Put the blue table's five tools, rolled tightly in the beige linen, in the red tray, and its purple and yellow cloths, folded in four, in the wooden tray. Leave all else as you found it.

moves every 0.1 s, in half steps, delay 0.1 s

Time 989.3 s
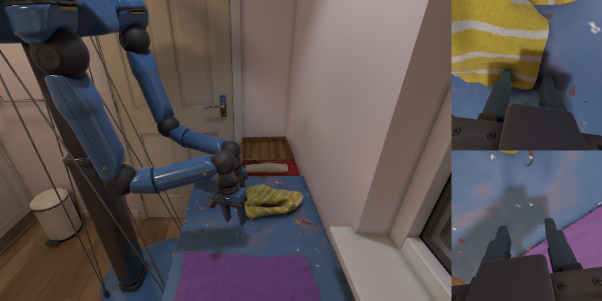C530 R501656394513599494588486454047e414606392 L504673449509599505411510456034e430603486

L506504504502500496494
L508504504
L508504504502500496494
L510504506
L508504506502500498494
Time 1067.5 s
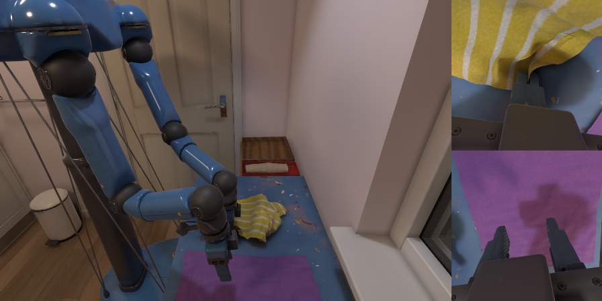C530 R494648344514599500496500400051e420616381 L494673401501599510491510401002e444599456

L500502506500500500504
L500498506
L500492504
L500484502
L500478502
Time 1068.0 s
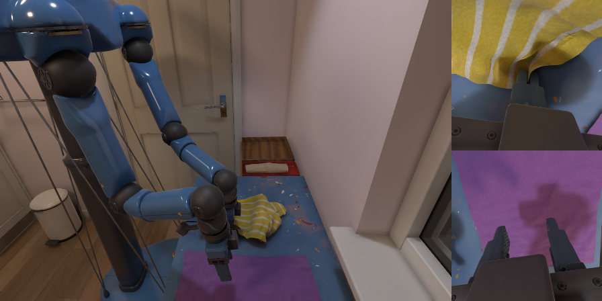C530 R494648344514599500496500400051e420616381 L494671402501599510491510401002e443600457

L500472504
L500470504
L500482502
L500494500
hold
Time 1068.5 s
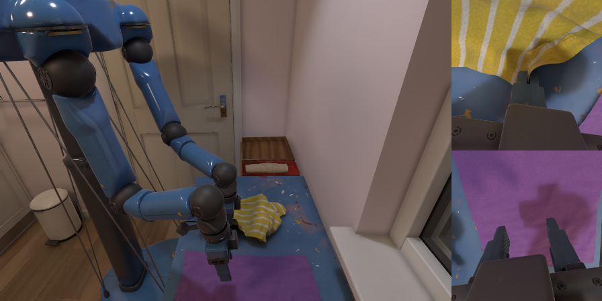C530 R494648344514599500496500400051e420616381 L494666403501599510491510401002e443601458

hold
L499476514500514498500
L497452528498528496500
L496446536498534496500
L496450538498534496500
L496456540498534496500
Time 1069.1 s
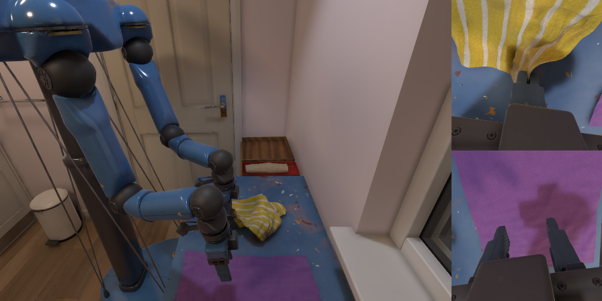C530 R494647344514599500496500400051e420616381 L494655410506600507468509406002e438606465

L496460540498534496500
L494462542500534496500
L494466546502534494500
L494468548502532492500
L492468550502532494500
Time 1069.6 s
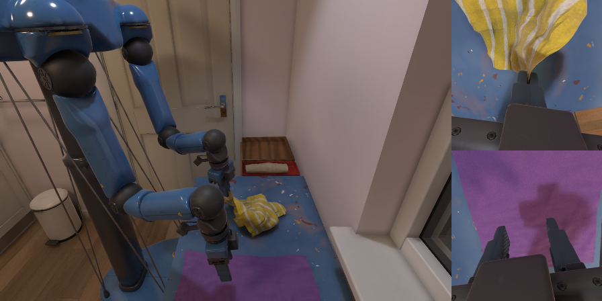C530 R494648344514599500496500400051e420616381 L493645422514599503440511421002e432612475

L492472552504534494500
L492476552504534494500
L494482552502532494500
L494488550502532494500
L494494550506534494500
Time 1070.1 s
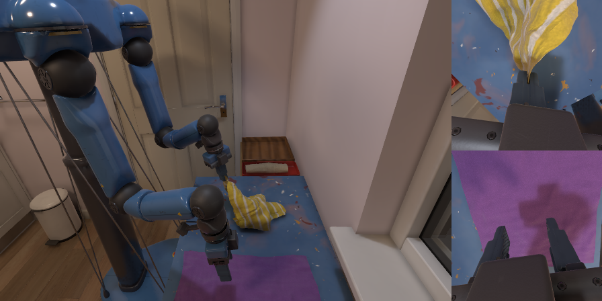C530 R494648344514599500496500400051e420616381 L491639436520598499419516444002e424615485

L494500550508534494500
L494502550510532494500
L494502550510532494500
L494504550508532494500
L494506550508532494500
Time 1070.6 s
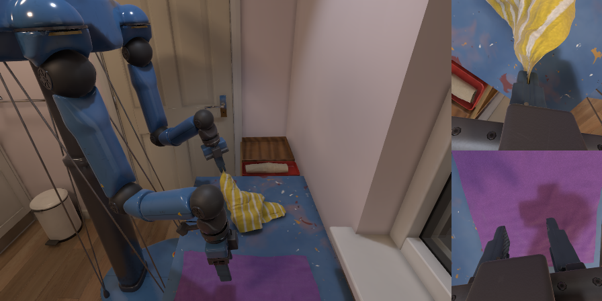C530 R494648344514599500496500400051e420616381 L489639451526597499407525474002e416617493

L496508550510532494500
L496512546510530496500
L497508526506518498500
L498502508502506498500
hold
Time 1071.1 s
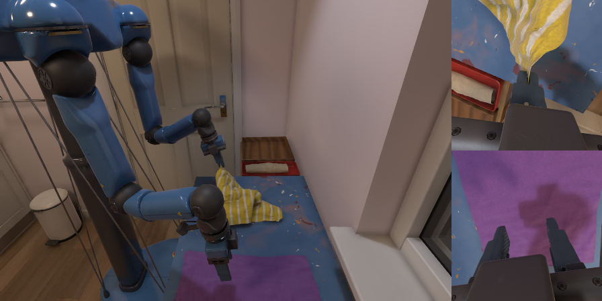C530 R494647344514599500496500400051e420616381 L488641460529596499404529495002e409618498

hold
hold
hold
hold
L512480499500502496500
L524462501500502492500
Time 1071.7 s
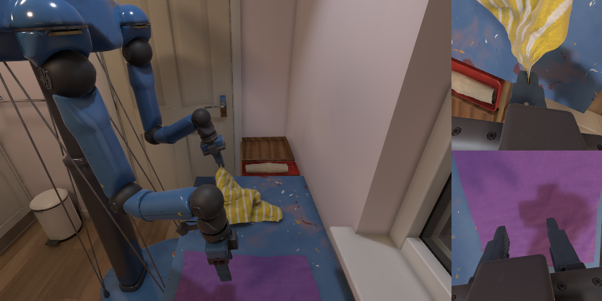C530 R494647344514599500496500400051e420616381 L489639460531595499405531496002e410618498

L526456501502502490500
L528456501502504490500
L528454503502504490500
L530454503502504490500
L530454503502502490500
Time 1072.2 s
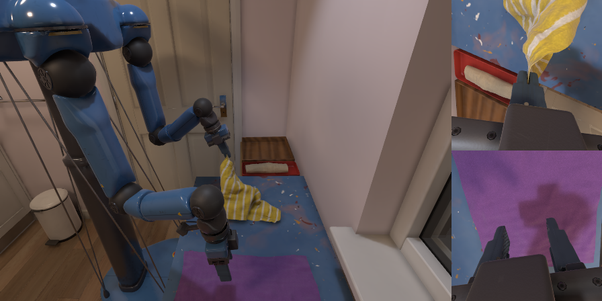C530 R494648344514599500496500400051e420616381 L497627460539592499408539499002e416617494

L532454503499502488500
L534454502499504488500
L534454504501502488500
L536454506501502488500
L538454506501502488500
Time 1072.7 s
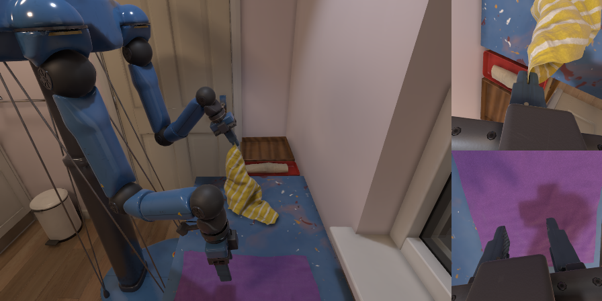C530 R494648344514599500496500400051e420616381 L507614461549587498413549501002e425616490

L538452506501502488500
L538452508502502490500
L540452508500502490500
L540454508499502488500
L524472505
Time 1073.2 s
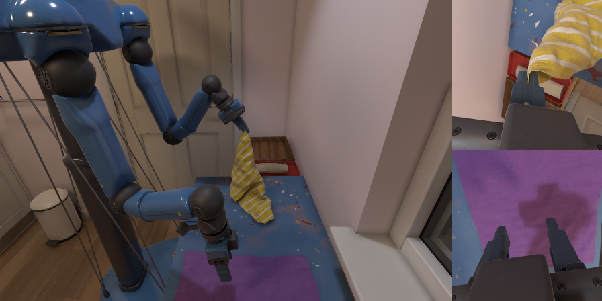C530 R494648344514599500496500400051e420616381 L518601463558581497419558503002e436613486

L506492502
L500498500
hold
hold
hold
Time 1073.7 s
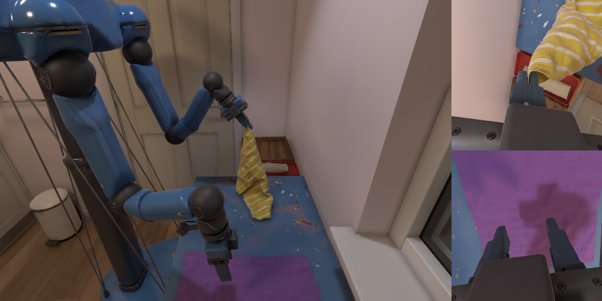C530 R494648344514599500496500400051e420616381 L519600464559581497419559503002e437613486

hold
hold
hold
hold
hold
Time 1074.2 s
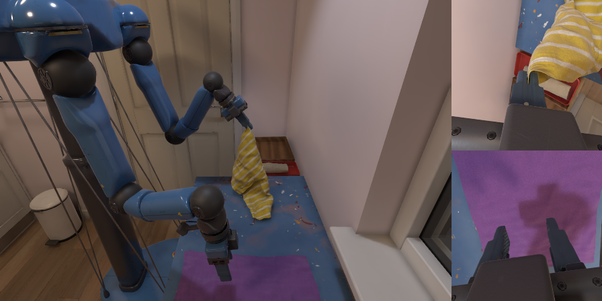C530 R494648344514599500496500400051e420616381 L519600464559581497419559503002e437613486

hold
hold
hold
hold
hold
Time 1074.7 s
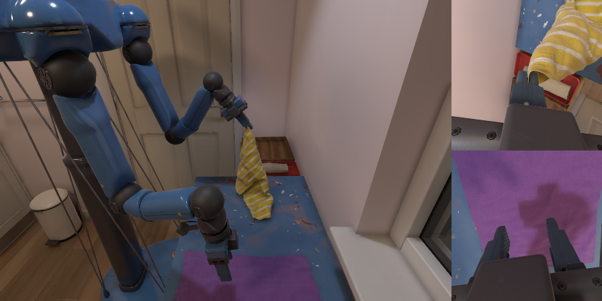C530 R494648344514599500496500400051e420616381 L519600464559581497419559503002e437613486

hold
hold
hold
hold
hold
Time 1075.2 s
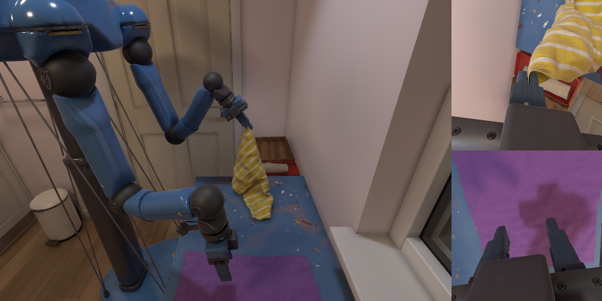C530 R494648344514599500496500400051e420616381 L519600464559581497419559503002e437613486

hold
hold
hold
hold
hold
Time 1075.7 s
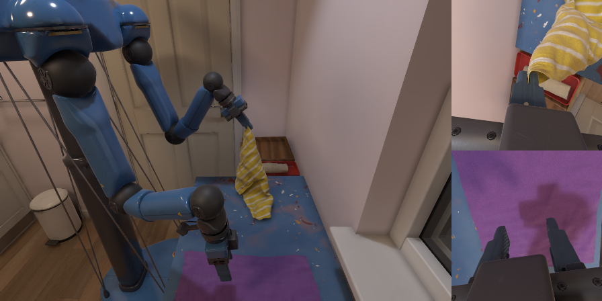C530 R494648344514599500496500400051e420616381 L519600464559581497419559503002e437613486

B497500500
B486500500
B472500501
B459500501
B449500501
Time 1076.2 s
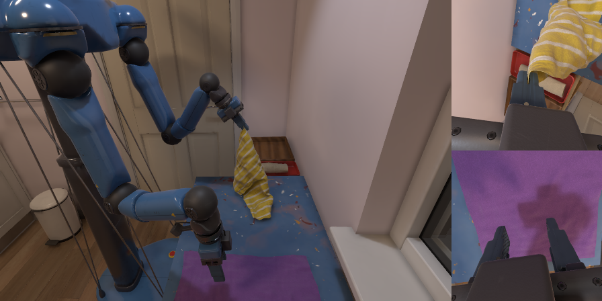C530 R485648345513599500496500400051e410616382 L510601464558581498419558503002e426613487

B442499502
B441499502
B444500501
B451500501
B461500501
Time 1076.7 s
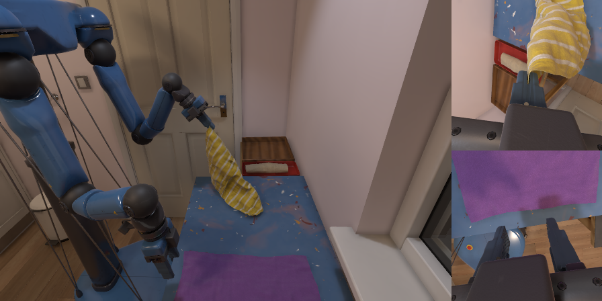C530 R452647347514599500497500400051e378616383 L476599466559581498419559503002e394613488

B473500501
B487500501
hold
hold
hold
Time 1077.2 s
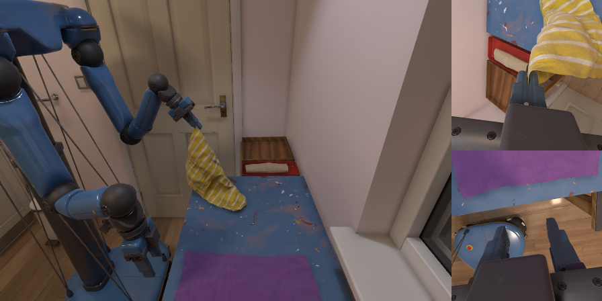C530 R445647347514599500497500400051e371616384 L469600467559581498419559503002e386613488

hold
hold
B500500500
hold
hold
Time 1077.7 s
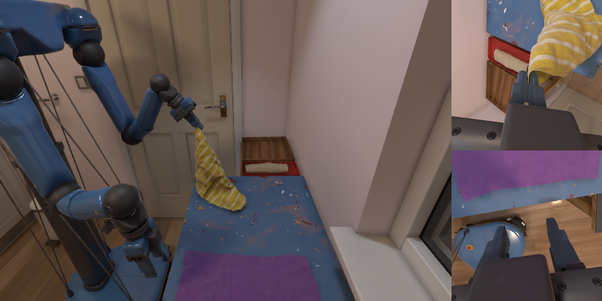C530 R445647347514599500497500400051e371616384 L469599467559581498419559503002e387613488

hold
hold
hold
hold
hold
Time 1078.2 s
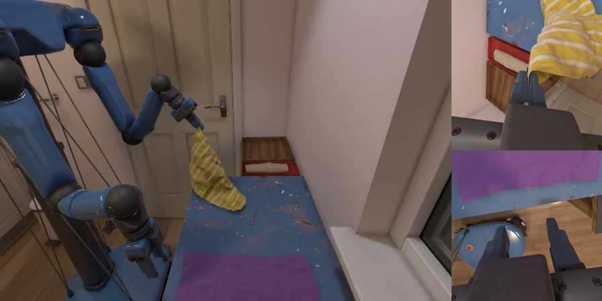C530 R446647347514599500497500400051e372616384 L469600467559581498419559503002e387613488

hold
hold
hold
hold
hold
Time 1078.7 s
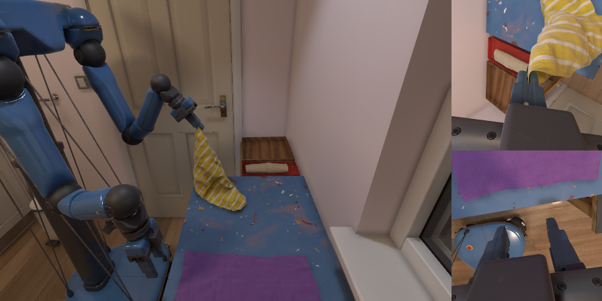C530 R446648347514599500497500400051e372616384 L470600467559581498419559503002e387613488

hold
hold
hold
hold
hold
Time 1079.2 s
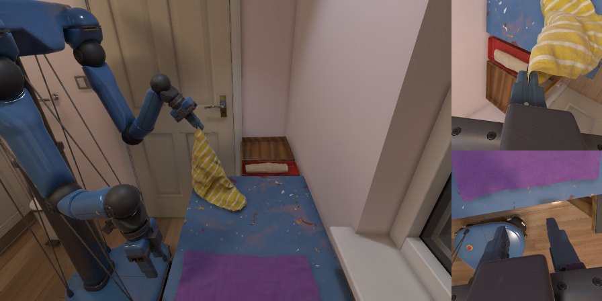C530 R446648347514599500497500400051e371616384 L470600467559581498419559503002e387613488

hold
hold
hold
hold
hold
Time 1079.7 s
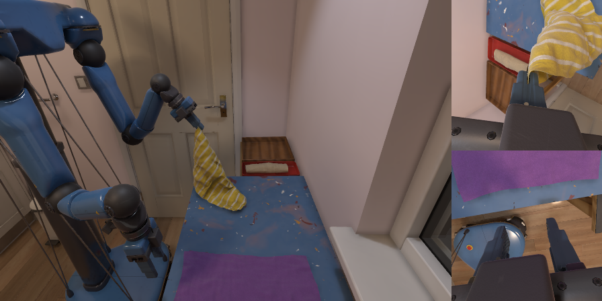C530 R446648347514599500497500400051e371616384 L470600467559581498419559503002e387613488

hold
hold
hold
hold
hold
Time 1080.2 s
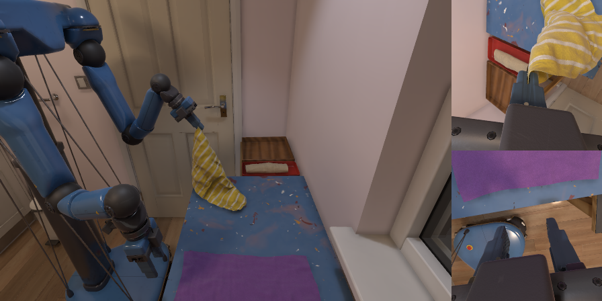C530 R446648347514599500497500400051e371616384 L470600467559581498419559503002e387613488

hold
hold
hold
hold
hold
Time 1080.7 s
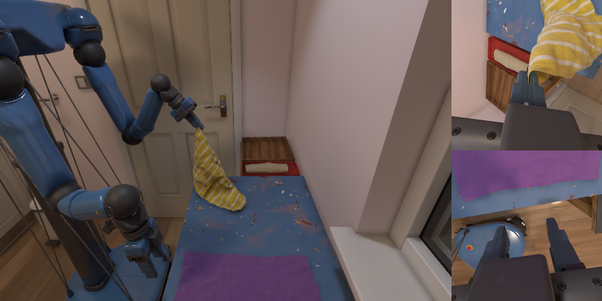C530 R446648347514599500497500400051e371616384 L470600467559581498419559503002e387613488

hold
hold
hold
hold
R500496500 L500496500
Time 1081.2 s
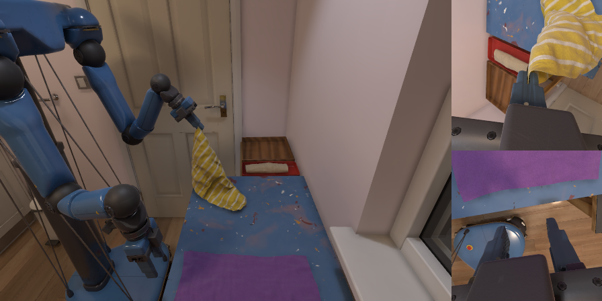C530 R446647347514599500497500400051e371616384 L470600467559581498419559503002e387613488

R500486500e500486500 L500486500e500486500
R500470500e500468500 L500470500e498468500
R500456500e500458500 L500456500e502458500
R498448500e502458498 L498448500e508456498
R498450500e502460498 L498450500e506458498
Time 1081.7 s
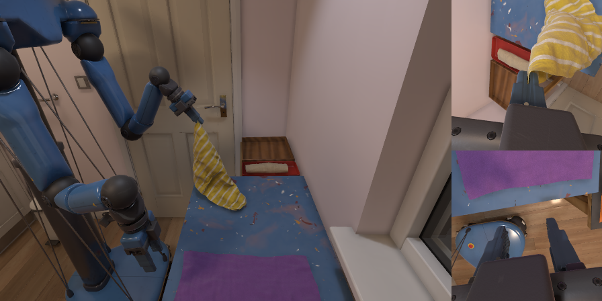C530 R446638347514599500497500400051e372608383 L470590467559581498419559503002e388604488

R500458500e502460500 L500458500e502460500
R500462500e500460500 L500462500e500460500
R500462500e500460500 L500462500e498462500
R500464500e500460500 L498464500e498462502
R500472500e496462502 L498470500e492464504
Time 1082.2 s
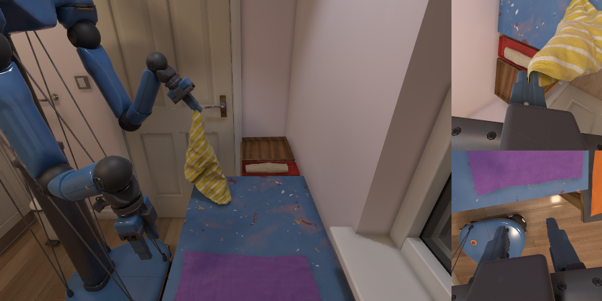C530 R446627347514599500497500400051e372597383 L470579467559581498419559503002e388593488

R500486500e496474502 Le490478504
hold
hold
R500498500
hold
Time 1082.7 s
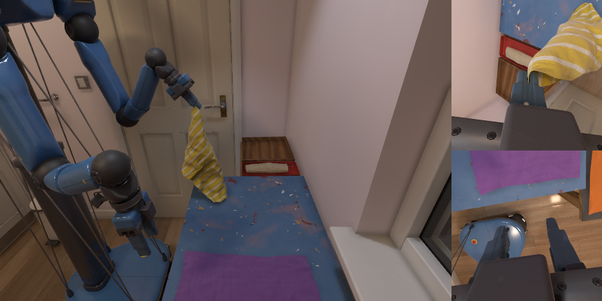C530 R446625347514599500497500400051e372593384 L470578467559581498419559503002e387590488

hold
hold
R501498520502496494500 L504496500494490500500
R503498540504492488500 L510498498488482500500
R504500548503492486500 L514498498488478500500
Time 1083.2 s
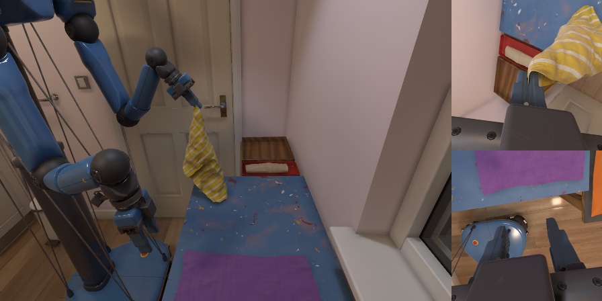C530 R446625351518598502500502400051e369594385 L471577466559581498419558494002e388590488

R504500548503492486500 L512500498488478498500
R504500546503490486500 L512500496488478498500
R504500546505490484503 L512498496486478500500
R504500546505490484500 L512498496486478500500
R504500544503492486500 L512498498488478498500
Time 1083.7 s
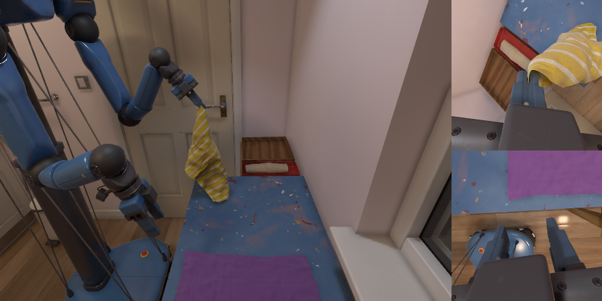C530 R447625365532595508509505401051e359595391 L474577465559581501423556470002e390589486

R504500546503492486500 L512498498488478498500
R504500546505490486500 L512498496486478500500
R504500546505490486500 L512498496486480500500
R502500546503492486500 L512500498488480500500
R502500546503492486500 L512500498488478500500
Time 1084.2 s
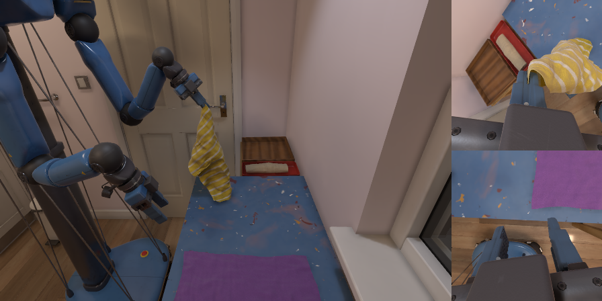C530 R448625377543589514518506402054e350595394 L478577464558581503432551448002e393587485

R504498546505490486500 L512498496488478498500
R504498546505490486500 L512498496488478498500
R502500546503492486503 L512498496486478500500
R504500546503492484500 L510500496486478500500
R504498546505490486500 L510500498488478500500
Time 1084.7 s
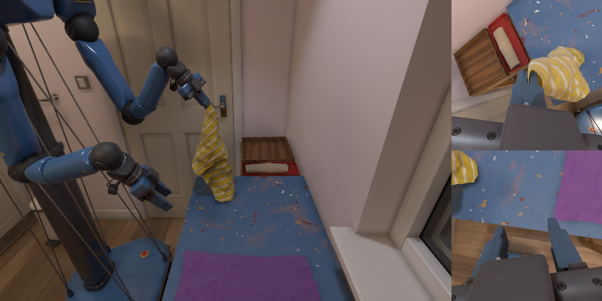C530 R449625390554582521528507404054e342594396 L481577463557582506445543429002e396586483

R502498546505490486500 L512498496488480500500
R502498546503492486500 L512498496486480499500
R502500546503492486500 L512498496486478498500
R502498546503490484500 L512498496488478500500
R502498546505490486500 L512498496488478500500
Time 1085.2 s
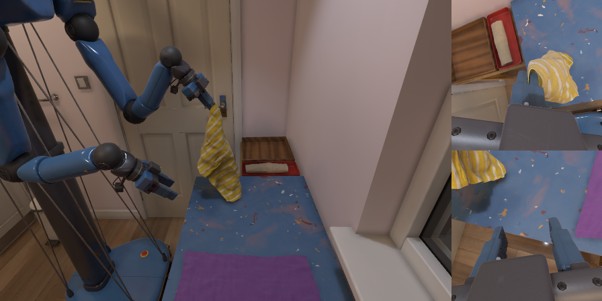C530 R450625405563572530538506408057e335593395 L485577462556583508463533413002e399584482

R502498546505490486500 L510500498488478500500
R504498546503492486500 L512500498488478500500
R502500546503492486503 L512498496486478498500
R502498546505490486500 L512498496486478499500
R502498546505490486500 L510500496488480500500
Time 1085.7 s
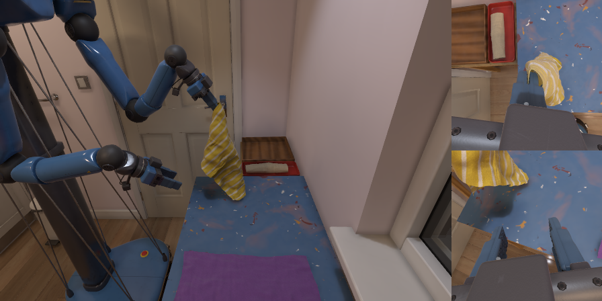C530 R451625416568562538546504411057e331592392 L488577461554584509482522404002e402582480

R502498546503490486500 L512500496488480500500
R500498548503492486500 L512498496486478500500
R500498546503492486500 L512498498486478500500
R501498542503492486500 L510500498488480498500
R501498526504494492500 L506500498494488498500
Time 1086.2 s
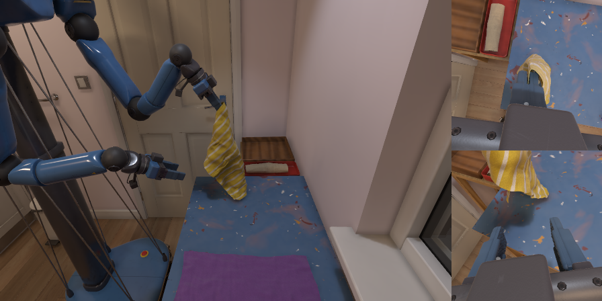C530 R451625429573551545553500415060e330592388 L491577460552585509501510401002e406580479

L502498498498496500500
L500498500
R498500500
hold
hold
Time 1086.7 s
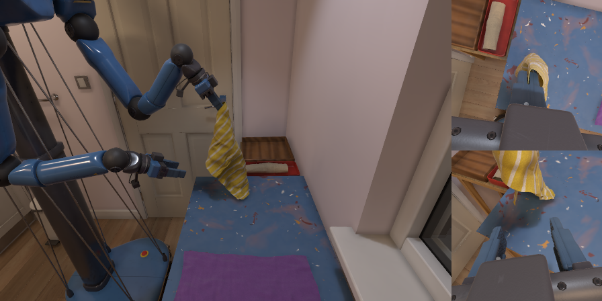C530 R451624430573550547554500416060e330592388 L492577460552585510503509400002e406579479

hold
hold
hold
hold
hold
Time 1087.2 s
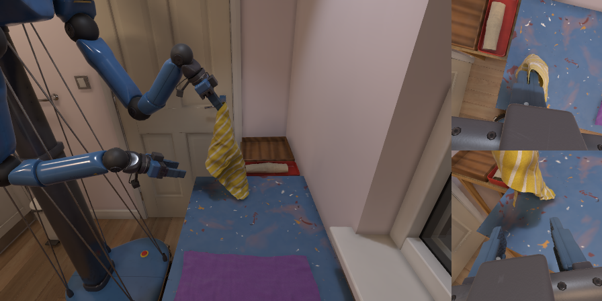C530 R451624430573550547554500416060e330592388 L492577460552585510503509400002e406579479

hold
hold
hold
hold
hold
hold
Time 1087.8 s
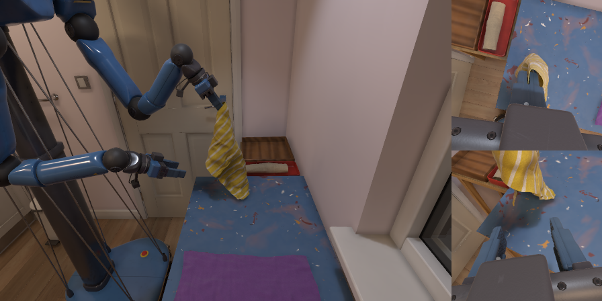C530 R451624430573550547554500416060e330592388 L492577460552585510503509400002e406579479

hold
L498500500492488498500
L498500500484476499500
L498500502482472499500
L498498502482472499500
L498498502480472497500
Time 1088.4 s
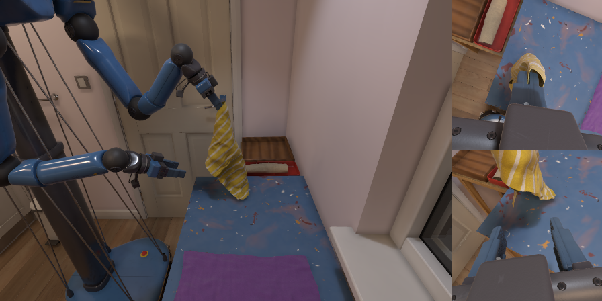C530 R451624430573550547554500416060e330592388 L491577460551585509520498402002e406579479

L498498502480472497500
L498500502482472499500
L498500500482472499500
L498500500482472497500
L498500502482474497500
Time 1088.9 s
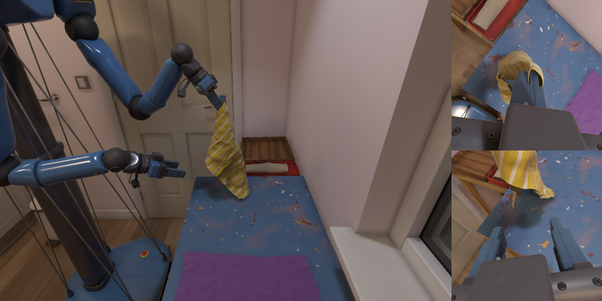C530 R451624430573550547554500416060e330592388 L491577460551586507546480413002e406580480

L498498502482474499500
L498498500482472499500
L500500500482472497500
L500500500480472497500
L498498502480472499500
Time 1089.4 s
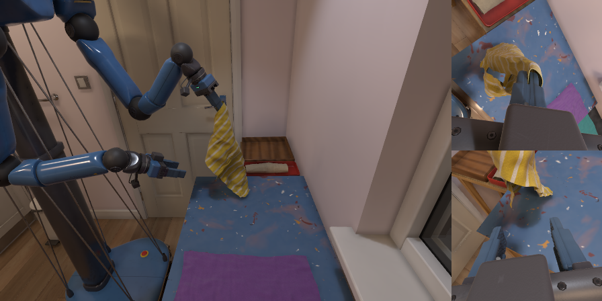C530 R451624430573550547554500416060e330592388 L491577461551586506566465433002e406580481

L498498502482474499500
L498498502482474497500
L498500502482472497500
L498500502482472499500
L498500502482472501500
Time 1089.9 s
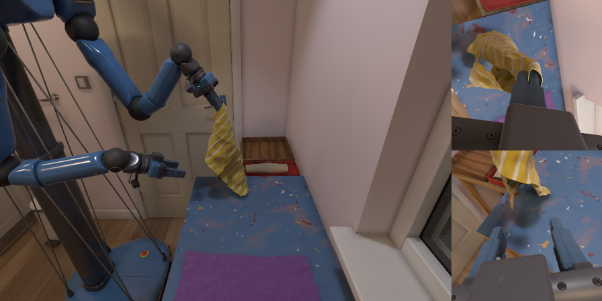C530 R451624430573550547554500416060e330592388 L490577461552585504579454460002e405581481

L500500500482472501500
L500500500482472499500
L498500502482472499500
L498498502482472501500
L498498502482474501500
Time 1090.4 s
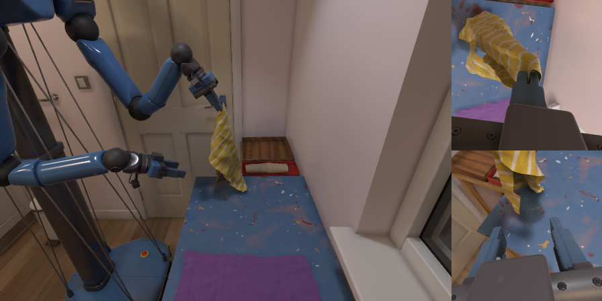C530 R451624430573550547554500416060e330592388 L490577461551586503586449492002e405580482

L498500502482474499500
L498500500480472499500
L498500500480472501500
L498500502482472501500
L498498502482472499500
